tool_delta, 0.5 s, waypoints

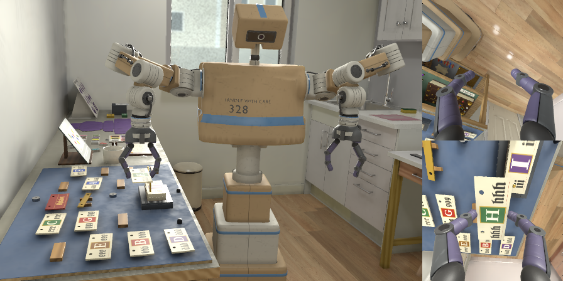R -203 383 1180, -1 100 -1, 96 1 27, 54, tips 0 -36 146, 0 34 147. L 439 367 1243, 0 100 0, 75 0 -66, 68, tips 0 43 146, 0 -42 147. Base. Camera 518, 1 22 97, 100 -3 0

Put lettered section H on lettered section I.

R590580496500501505486t500507499i500490498 L500500500500500500501t500500500i500499500 B500500500
